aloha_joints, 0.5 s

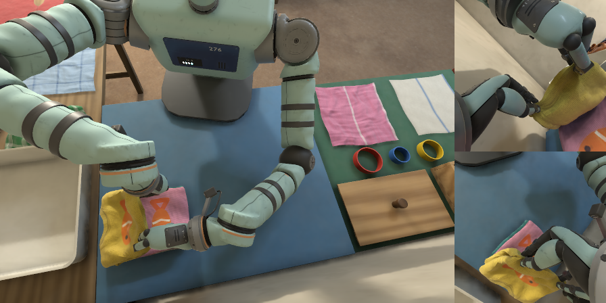R joints 120 48 -86 97 138 -104 2, 507 -94 164, 18 -63 -76, -16 74 -65, 1, tips 10 27 105, 17 39 104, 5 43 106. L joints 66 23 -22 88 96 -60 -13, 607 -59 163, 18 -63 -76, -26 71 -65, 0, tips 12 -31 105, 17 -44 106, 3 -42 105. Torso joints 140. Base. Camera 604 85 681, -39 1 -92, -10 99 6
[1.145, 0.410, -0.391, 1.538, 1.678, -1.039, -0.221, 0.00, 0.012, -0.031, 0.105, 0.017, -0.044, 0.106, 0.003, -0.042, 0.105, 2.093, 0.841, -1.507, 1.695, 2.414, -1.815, 0.027, 0.02, 0.010, 0.027, 0.105, 0.017, 0.039, 0.104, 0.005, 0.043, 0.106, 0.140, 0.000, 0.000, 0.000]

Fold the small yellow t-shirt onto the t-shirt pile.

[1.097, 0.419, -0.374, 1.562, 1.699, -1.029, -0.265, 0.00, 0.016, -0.055, 0.095, 0.016, -0.027, 0.099, 0.004, -0.035, 0.102, 2.091, 0.800, -1.520, 1.694, 2.390, -1.804, 0.057, 0.00, 0.015, 0.055, 0.094, 0.016, 0.026, 0.098, 0.004, 0.034, 0.101, 0.140, 0.000, 0.000, 0.000]
